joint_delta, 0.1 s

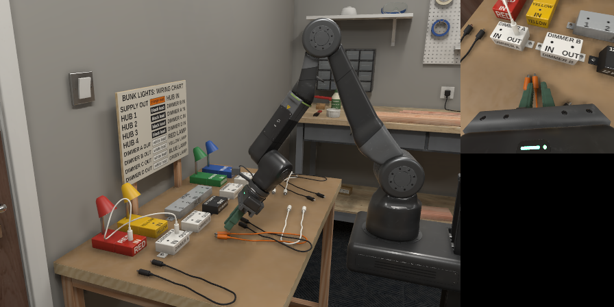R joints -12 39 108 121 8 50, 513 158 37, 57 25 -79, 39 -92 0, 15. Torso joints 425. Base. Camera 81 1183 567, 37 -89 -27, -92 -38 -1

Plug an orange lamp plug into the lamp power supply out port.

R505502504526509468500 B500500500
